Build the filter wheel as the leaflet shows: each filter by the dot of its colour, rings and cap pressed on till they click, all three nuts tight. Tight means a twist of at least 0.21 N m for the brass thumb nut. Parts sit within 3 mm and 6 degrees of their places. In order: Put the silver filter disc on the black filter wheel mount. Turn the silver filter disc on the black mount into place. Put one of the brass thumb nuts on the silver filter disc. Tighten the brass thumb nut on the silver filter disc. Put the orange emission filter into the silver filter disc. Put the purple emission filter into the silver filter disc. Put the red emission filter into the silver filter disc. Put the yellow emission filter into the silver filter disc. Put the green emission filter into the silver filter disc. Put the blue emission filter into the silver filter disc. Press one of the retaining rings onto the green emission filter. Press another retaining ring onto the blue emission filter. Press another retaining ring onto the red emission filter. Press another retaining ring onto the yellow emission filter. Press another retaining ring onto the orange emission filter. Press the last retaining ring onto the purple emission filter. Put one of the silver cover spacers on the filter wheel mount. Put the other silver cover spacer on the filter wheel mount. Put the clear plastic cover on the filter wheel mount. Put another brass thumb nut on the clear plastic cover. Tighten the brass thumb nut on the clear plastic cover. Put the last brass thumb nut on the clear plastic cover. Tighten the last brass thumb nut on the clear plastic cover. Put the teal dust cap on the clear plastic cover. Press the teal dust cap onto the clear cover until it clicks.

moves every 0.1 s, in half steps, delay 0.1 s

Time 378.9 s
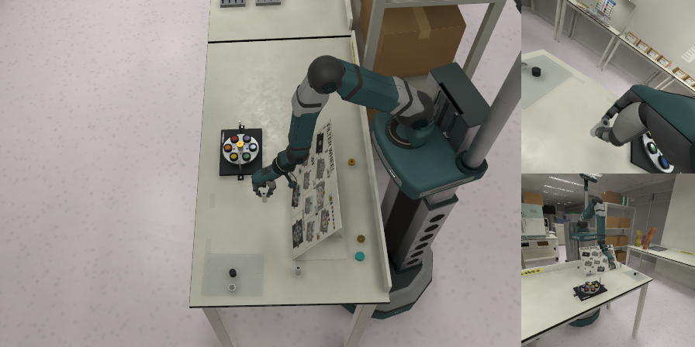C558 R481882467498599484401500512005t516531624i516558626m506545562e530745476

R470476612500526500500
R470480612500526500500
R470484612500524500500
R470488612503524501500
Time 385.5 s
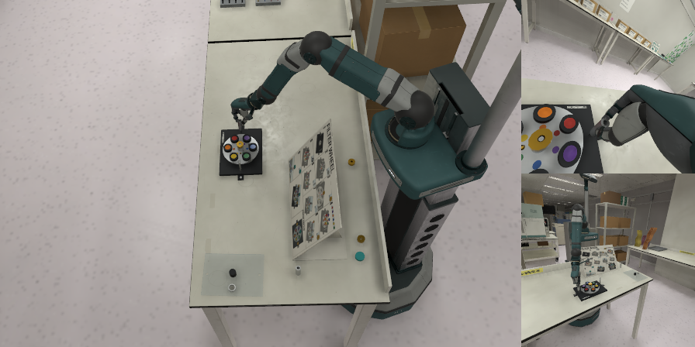C558 R458896554490599488424500565005t516532624i516558626m506545562e527769523

R500518500
R502512499
R500506500
R500504500
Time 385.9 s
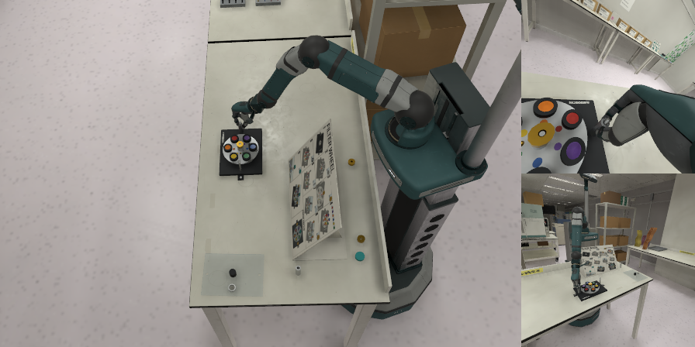C558 R458901554490599488424500565005t516532624i516558626m506545562e526773524

hold
hold
hold
Rt500505499i500495499
Rt499500500i500499500
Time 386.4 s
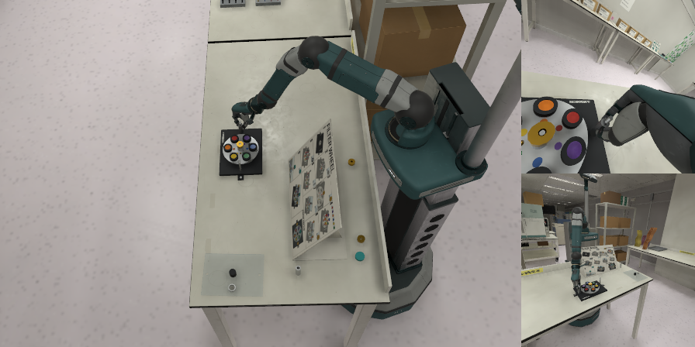C558 R458901554490599488424500565005t516532624i516559626m506545562e526773524

Rt500498500i500502500
Rt500496500i500504500
Rt500493500i500509499m500500502
Ri499509499m500497504
Rt499498500i499506500m500499507
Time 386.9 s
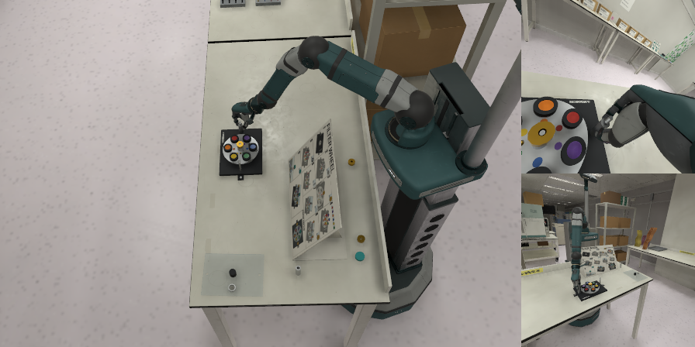C558 R458901554490599488424500565011t516528624i516563626m506545563e526773524

Ri499502500m500500506
Rm500500506
Ri500499500m500500502
Rm500500502
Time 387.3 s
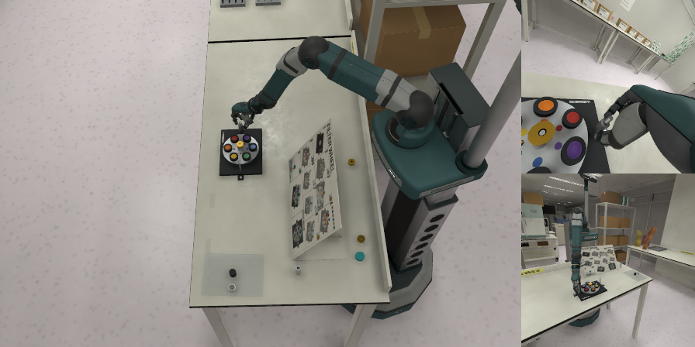C558 R458901554490599488424500565016t515525624i515569625m506543570e526773524

Rm500500502
hold
R501476497m500500502
R504434491m500501502
R511408474500496500500
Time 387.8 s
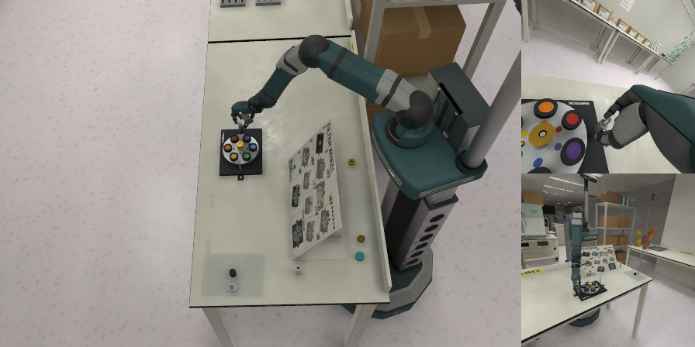C558 R458897554489599488424500565015t515525624i515568626m507543573e526772523

R522412449502492499500
R533432427502488499500
R538454411501484497500
R542468402503482496500
